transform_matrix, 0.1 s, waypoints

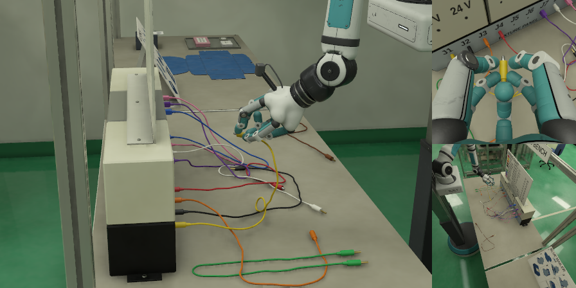R 518 164 226, 64 -38 -66, -76 -25 -60, 22, tips 0 -25 147, 24 -8 146, 8 7 143, 13 -17 93, -10 -6 143. Base. Camera 771 1524 716, -12 -93 -35, -99 13 0
matrix: -0.065 -0.762 0.644 0.518 -0.891 -0.246 -0.381 0.164 0.449 -0.599 -0.663 0.226; gripper: 0.022; thumb: 0.000 -0.025 0.147; index: 0.024 -0.008 0.146; middle: 0.008 0.007 0.143; ring: 0.013 -0.017 0.093; little: -0.010 -0.006 0.143
base: 0.000 0.000 0.000

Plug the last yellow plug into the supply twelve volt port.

matrix: 0.321 -0.591 0.740 0.609 -0.840 -0.539 -0.066 0.227 0.438 -0.600 -0.669 0.200; gripper: 0.007; thumb: 0.000 -0.024 0.146; index: 0.023 -0.008 0.147; middle: -0.002 -0.001 0.135; ring: 0.013 -0.017 0.094; little: 0.001 0.000 0.136
base: 0.000 0.001 0.000
